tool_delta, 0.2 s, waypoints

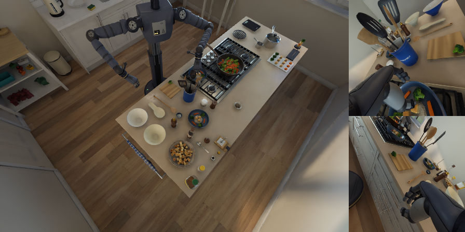R -344 1180 889, 0 100 0, 98 0 -21, 16, tips 15 31 124, 21 62 125, 4 63 125, -13 63 122, -27 65 109. L 244 1161 1043, 0 100 1, 10 -1 99, 52, tips 15 -13 125, 24 -80 126, 7 -81 126, -10 -40 65, -21 -39 59. Base. Camera 2210, 3 91 42, 100 -3 0

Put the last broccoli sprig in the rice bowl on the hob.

R500500501500500500501t500501500i500500500m500500500r500500500l500500500 L556483509501500475500t500501500i500500500m500500500r500499500l500500501 B500500500
